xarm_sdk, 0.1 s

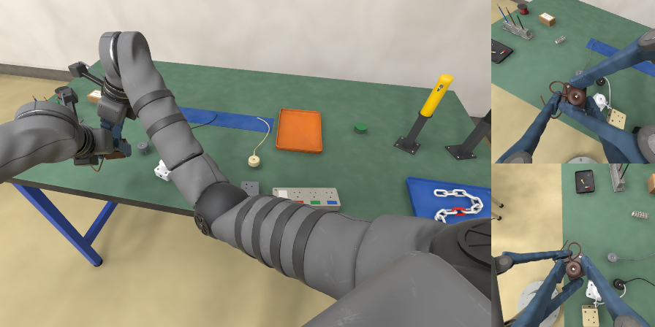R 688 3 166, 28 38 -88, 81 -59 1, 33. L 677 7 144, 59 -25 -77, -39 -92 0, 49. Camera 90 -40 607, 60 -34 -72, -50 -87 0
right.set_servo_cartesian([688.4, 3.5, 166.0, 179.6, -27.9, 54.4])
right.set_gripper_position(227)
left.set_servo_cartesian([677.5, 7.5, 143.7, 179.9, -40.1, -22.9])
left.set_gripper_position(336)

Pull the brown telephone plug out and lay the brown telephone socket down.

right.set_servo_cartesian([688.5, 3.4, 168.0, 179.5, -27.9, 54.5])
right.set_gripper_position(156)
left.set_servo_cartesian([677.5, 7.4, 141.7, 179.9, -40.1, -22.9])
left.set_gripper_position(257)
